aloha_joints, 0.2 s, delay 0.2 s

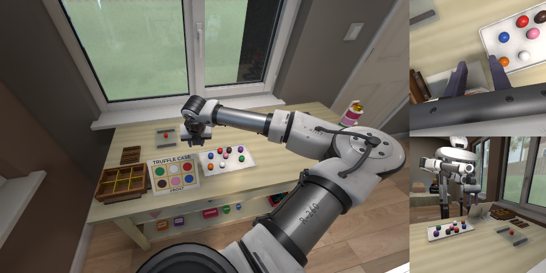R joints 77 106 -88 123 -92 73 58, 702 -106 909, 33 -5 -94, -15 -99 0, 36. Torso joints 574. Base. Camera 250 -22 1371, 71 -19 -68, -26 -97 0
[1.336, 1.846, -1.531, 2.145, -1.601, 1.267, 1.015, 0.33, 0.574, 0.000, 0.000, 0.000]

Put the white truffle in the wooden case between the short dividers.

[1.548, 1.751, -1.647, 2.163, -1.747, 1.152, 0.867, 0.33, 0.574, 0.000, 0.000, 0.000]
